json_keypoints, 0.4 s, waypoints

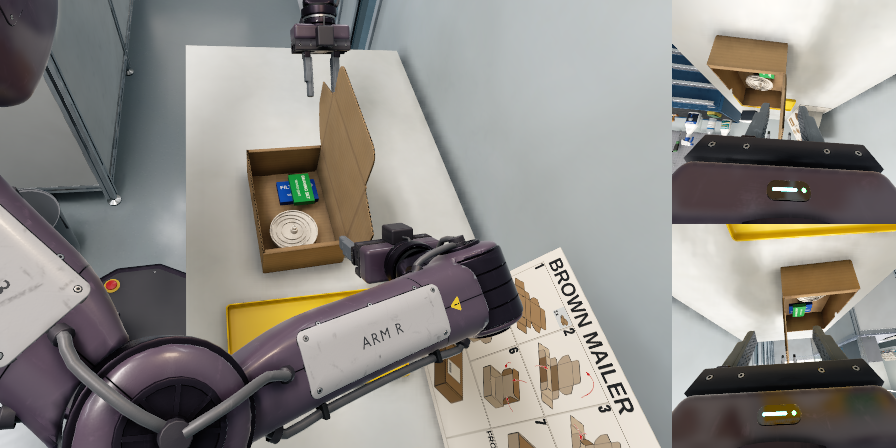R 526 -175 1036, -3 71 -70, -100 -2 2, 81. L 519 184 1033, 0 -71 -71, 100 2 -1, 40. Base. Camera 309 -473 1589, 25 50 -83, 96 -22 16
{"right": {"points": [529.9, -259.7, 1120.0, 577.0, -173.4, 1034.6, 476.0, -175.7, 1036.4]}, "left": {"points": [519.1, 269.2, 1118.0, 549.6, 184.7, 1032.9, 489.2, 183.6, 1033.8]}, "base": [0.0, 0.0, 0.000]}

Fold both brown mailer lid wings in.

{"right": {"points": [527.2, -258.9, 1118.4, 575.0, -173.2, 1032.8, 474.0, -175.0, 1034.2]}, "left": {"points": [518.8, 267.3, 1118.0, 549.2, 182.6, 1033.0, 488.8, 181.8, 1033.7]}, "base": [-0.2, 0.6, 0.000]}
